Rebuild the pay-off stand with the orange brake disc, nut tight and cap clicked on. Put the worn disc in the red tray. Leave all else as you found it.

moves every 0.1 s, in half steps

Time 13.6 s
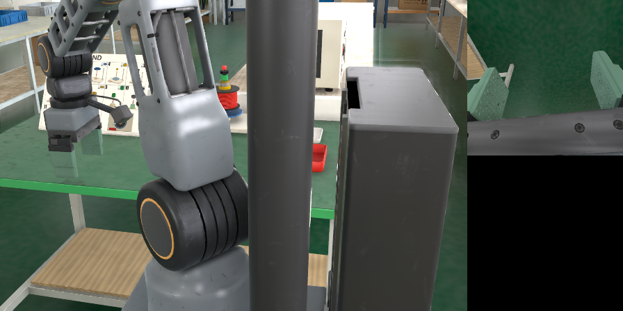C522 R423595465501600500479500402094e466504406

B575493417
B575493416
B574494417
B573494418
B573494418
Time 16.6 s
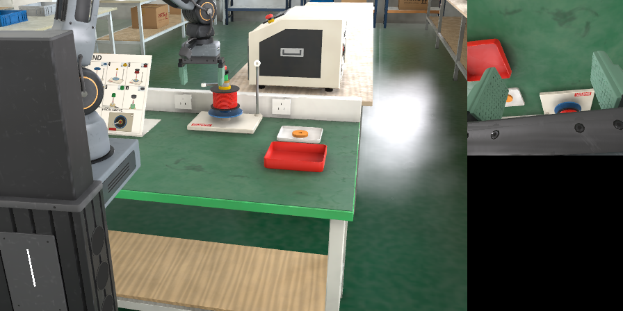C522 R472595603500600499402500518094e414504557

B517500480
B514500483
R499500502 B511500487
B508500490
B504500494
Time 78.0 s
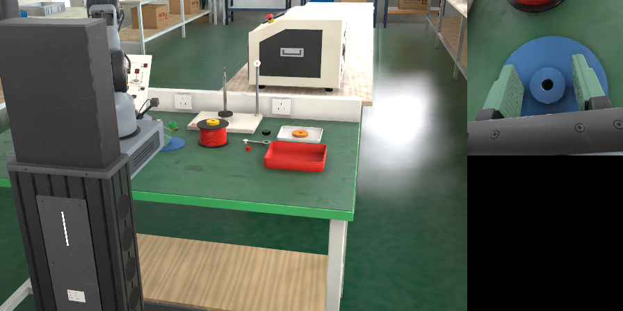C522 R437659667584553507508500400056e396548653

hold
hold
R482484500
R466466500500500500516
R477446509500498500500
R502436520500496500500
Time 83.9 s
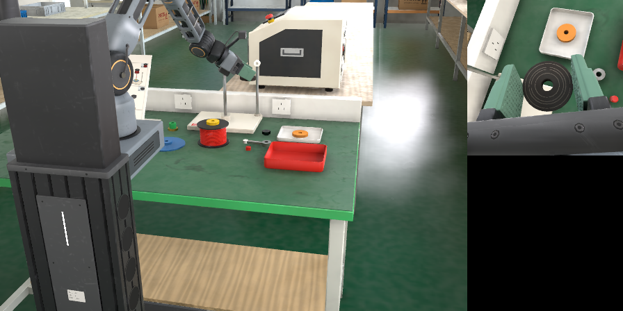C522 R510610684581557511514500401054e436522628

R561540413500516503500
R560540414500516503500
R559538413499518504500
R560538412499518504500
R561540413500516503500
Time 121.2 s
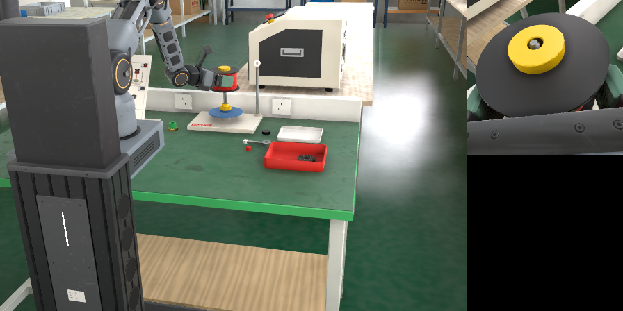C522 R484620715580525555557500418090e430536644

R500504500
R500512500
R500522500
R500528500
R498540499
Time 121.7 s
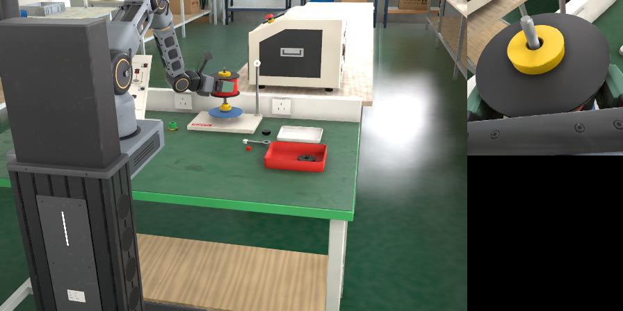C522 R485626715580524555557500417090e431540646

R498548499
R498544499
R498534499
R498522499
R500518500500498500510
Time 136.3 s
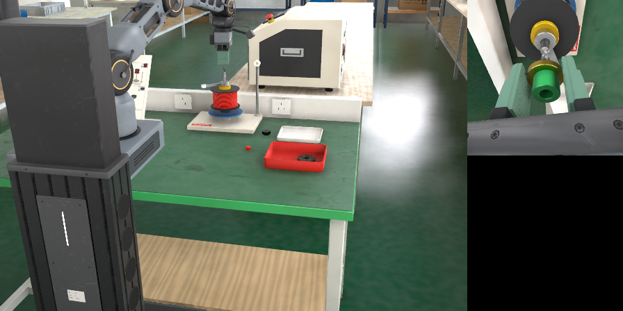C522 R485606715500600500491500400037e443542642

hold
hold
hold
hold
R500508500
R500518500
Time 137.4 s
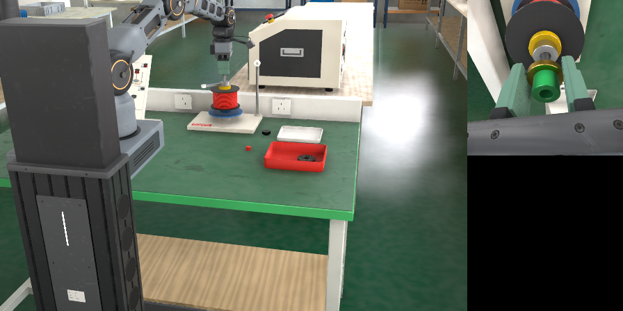C522 R485615715500600500491500400037e444544643

R500540500
R500534500
R500524500500500500517
R500510500
hold
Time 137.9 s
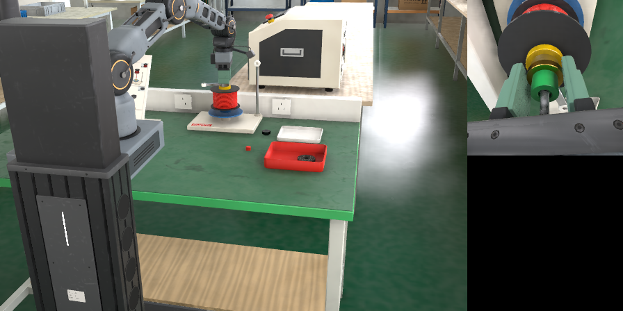C522 R485623715500600500491500400037e445547644

R500502500
hold
hold
hold
hold
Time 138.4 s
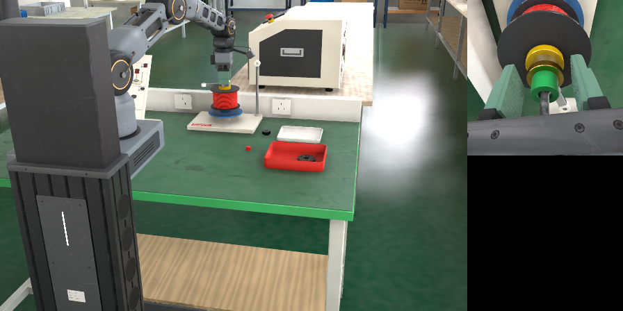C522 R485623715500600500491500400054e445547644

R500474500
R500448500
R500428500
R502422501500502500492
R506416508
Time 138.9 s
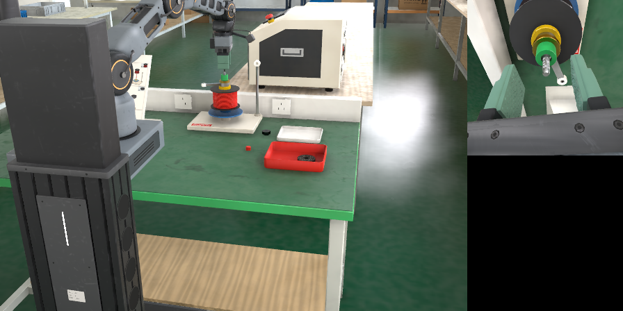C522 R485606715500600500490500400054e443542642

R512422510499502502500
R520450507499504502500
R528486498500506500500
R537528482500506500500
R541560467498504499500
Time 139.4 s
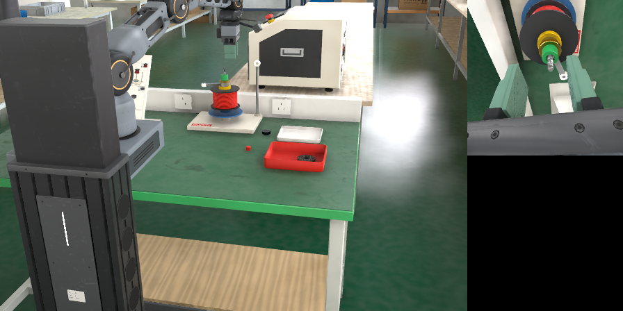C522 R492602714500600500486500401046e447546643

R547576461500504500500
R546580458500506500500
R548582457500506500500
R548582457500506500500
R548584457500506500500
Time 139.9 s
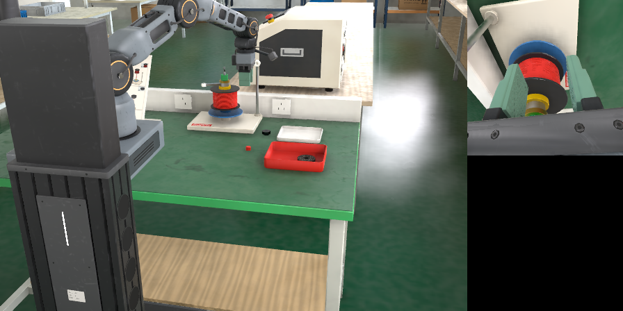C522 R505624702499600500481500402046e454549639

R548582459501506498500
R546582458501506498500
R548580457498506499500
R548582457498506499500
R547580461500506500500
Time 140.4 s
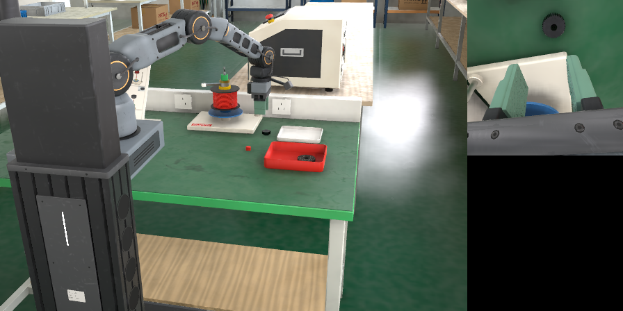C522 R518647690500600499476499403046e463560637

R539564467
R528546474501504498500
R515524486
hold
hold
hold
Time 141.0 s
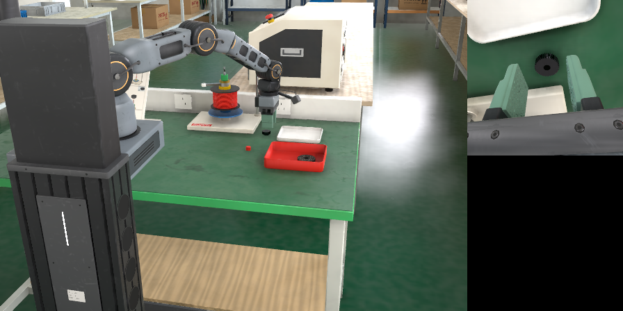C522 R523655686500600500473500404046e467568635

hold
R492518503
R486534504
R487540502
R493534502500500500476
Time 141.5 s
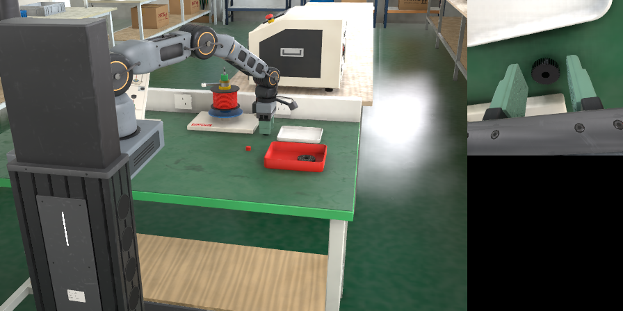C522 R521662686500600500474500404046e467571636

R497522500
R500510500
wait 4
R500500500500500500493
hold
R500500500500500500504
hold
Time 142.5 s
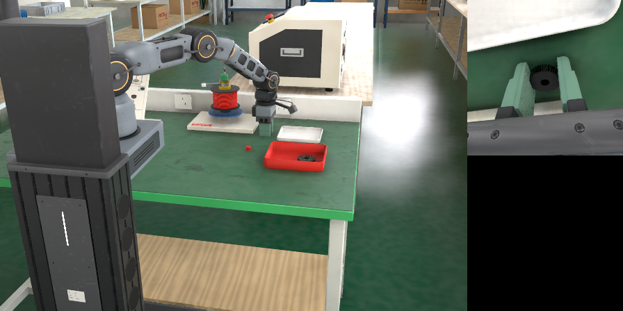C522 R521664686500600500474500404028e467573636

R502488501
R500464503
R499438507
R501420514
R499410523
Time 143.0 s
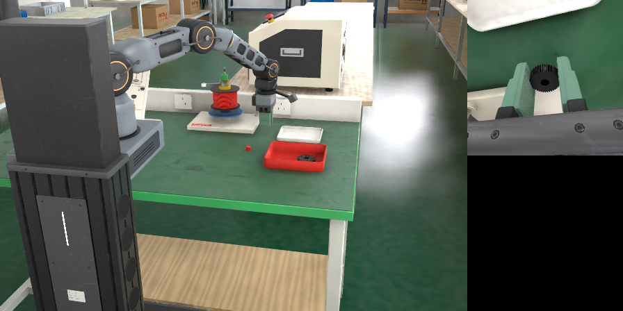C522 R521652688500600500474500404028e465566636

R495406530
R487404536
R479406540
R469412539
R458418540
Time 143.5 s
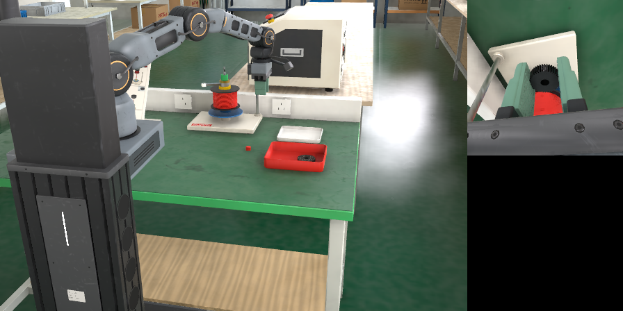C522 R517627698500600500473500404028e460557638

R446424541
R435430542
R426440540
R418448538
R418456535
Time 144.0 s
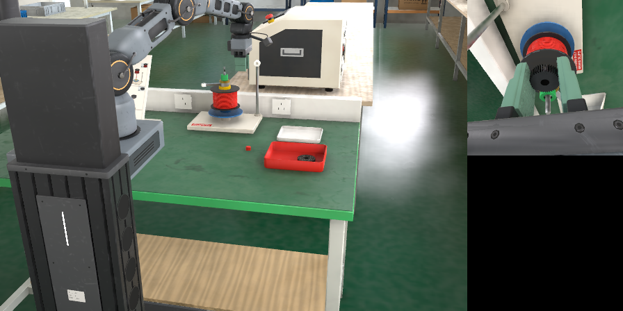C522 R498609709501600500473500404028e450546640

R422464533
R438482526
R461506514
R482516506
R495510503
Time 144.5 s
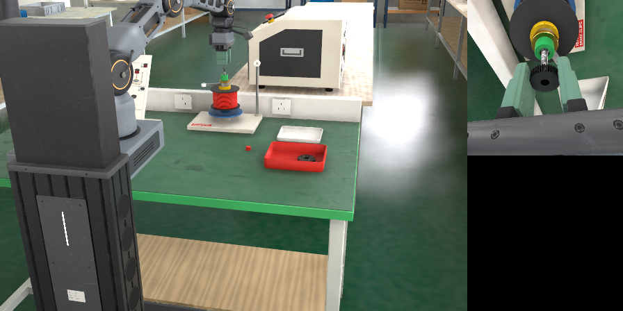C522 R484606715500600500473500404028e443541642

hold
hold
R501506498
R503514500
R503520500
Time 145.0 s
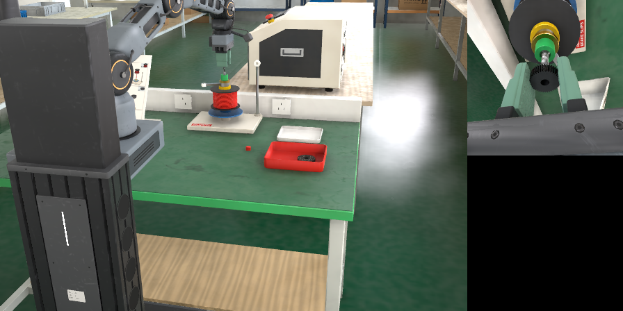C522 R484608715500600500473500404028e443542642

R500520500
R500520500
R500518500
R500516500
R500514500500508500500
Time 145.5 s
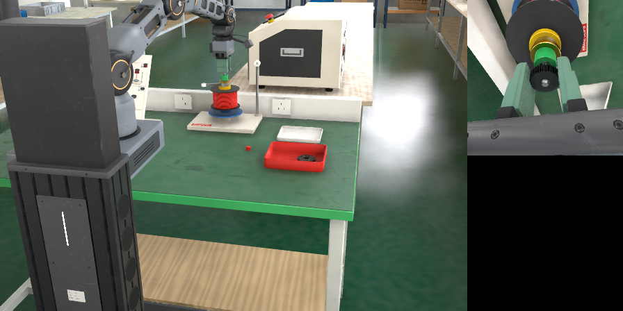C522 R484613715500600500473500404028e444544643

R500508500502546501500
R500502500502588501500
R500500500499606502500
R500502500499602502510
R500502500500564500504
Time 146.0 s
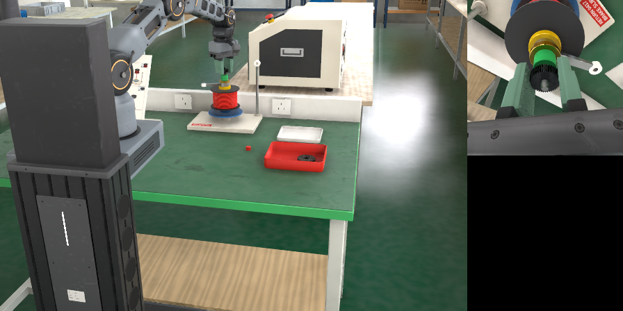C522 R484614715500600500416500447028e444544643

R500502500500522500500
hold
hold
hold
hold
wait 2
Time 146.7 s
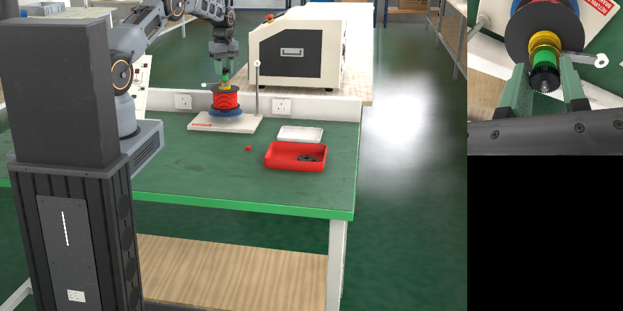C522 R484615715500600500411500455032e444544643

R500502500
R503506497
R508506478
R514502459
R516498472
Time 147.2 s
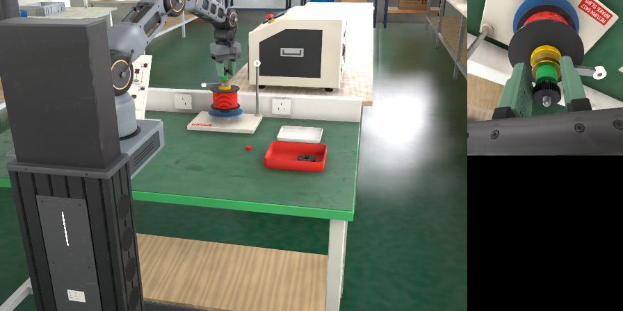C522 R487616710500600500411500455032e444541641

R513500500
R488500548
R468500578
R468500559
R482500511
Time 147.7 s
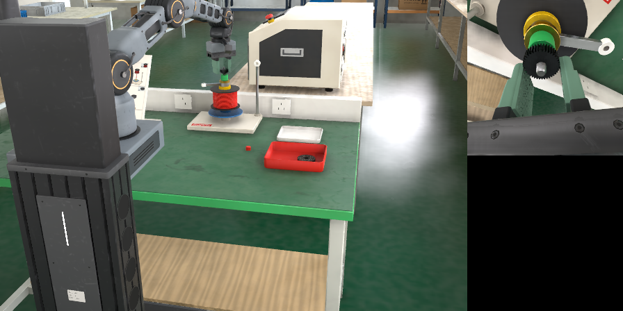C522 R482616720500600499411500455032e443550647

R511500454
R534498424
R533498444
R519498490
R489500546
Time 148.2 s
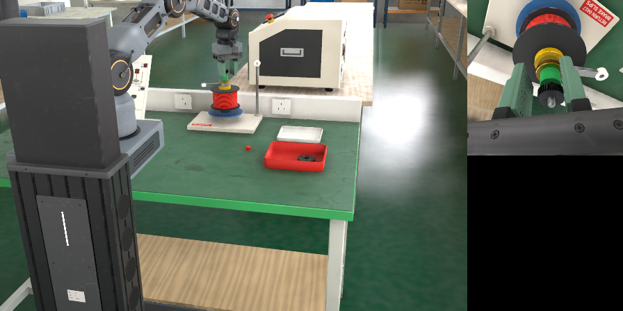C522 R487615711499600500411499455033e445541641

R466502579
R469502558
R482502511
R511500454
R535498425
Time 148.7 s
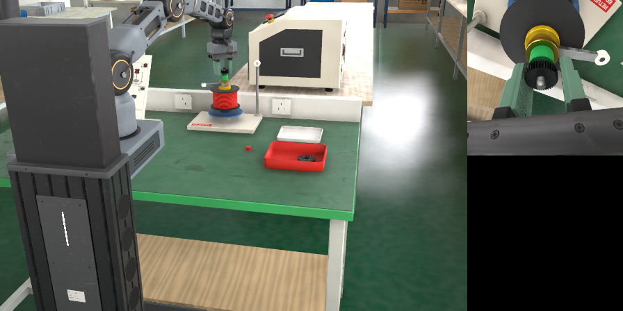C522 R484616714500600500411500455032e443545644

R533498444
R519498490
R489500546
R468502578
R468502559
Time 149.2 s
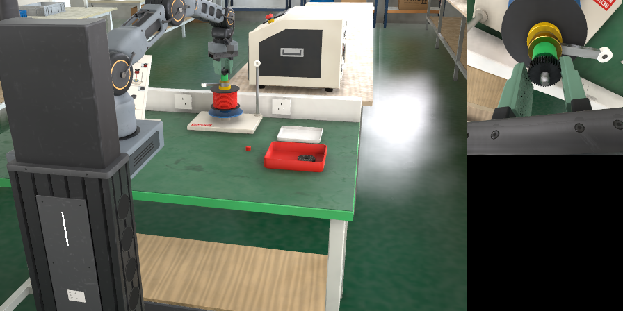C522 R482616720500600499411499455032e444548645

R482500511
R511498454
R534498424
R533500444
R519498490
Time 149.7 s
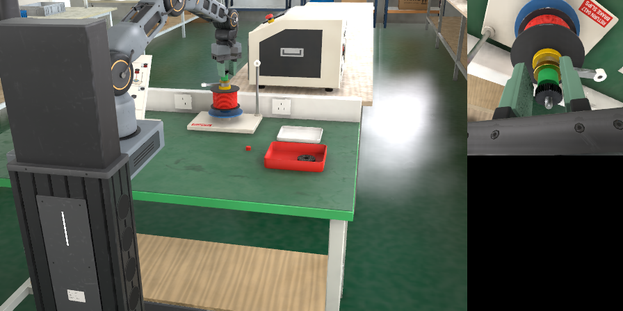C522 R487615710500600500411500455032e445540640

R489500546
R468502578
R469502558
R482500511
R509498455
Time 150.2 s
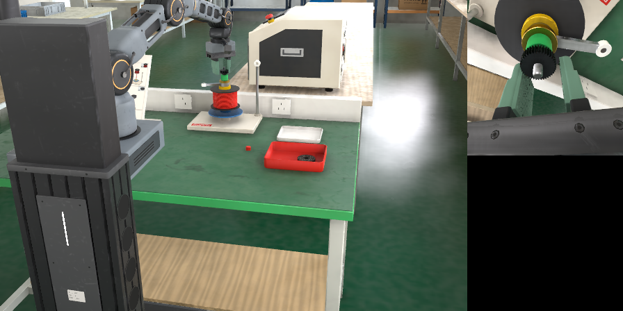C522 R482616719500600500411500455033e443548646

R534498424
R534500442
R519498490
R489500546
R465502578
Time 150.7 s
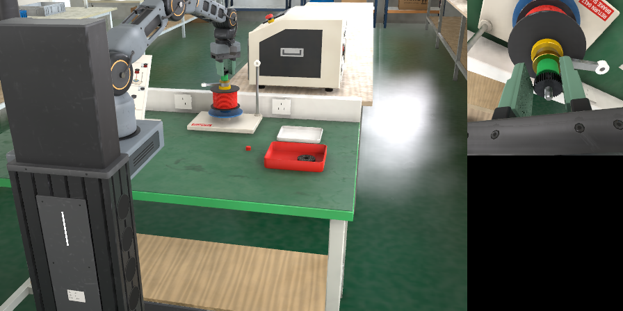C522 R485615715499600499411499455033e445544643

R469502558
R482500511
R511498454
R535498425
R533498444
